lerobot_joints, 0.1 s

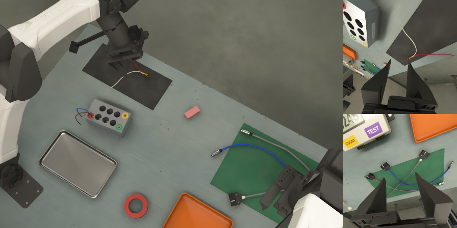R joints 1 21 78 77 90 1, 399 -296 122, 6 0 -100, 0 100 0, 75. L joints 0 39 63 78 60 -56, 473 247 81, 0 -50 -86, 83 49 -28, 43. Camera 198 -151 962, 27 23 -94, 64 -77 0
{"right_j1.pos": 0.7, "right_j2.pos": 21.4, "right_j3.pos": 78.3, "right_j4.pos": 76.9, "right_j5.pos": 90.3, "right_j6.pos": 0.7, "right_grip.pos": 100, "left_j1.pos": -0.3, "left_j2.pos": 38.8, "left_j3.pos": 62.8, "left_j4.pos": 78.4, "left_j5.pos": 59.7, "left_j6.pos": -55.9, "left_grip.pos": 58}

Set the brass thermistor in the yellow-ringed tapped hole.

{"right_j1.pos": 0.7, "right_j2.pos": 21.4, "right_j3.pos": 78.3, "right_j4.pos": 76.9, "right_j5.pos": 90.3, "right_j6.pos": 0.7, "right_grip.pos": 100, "left_j1.pos": -0.7, "left_j2.pos": 39.9, "left_j3.pos": 63.4, "left_j4.pos": 76.0, "left_j5.pos": 54.4, "left_j6.pos": -66.3, "left_grip.pos": 46}
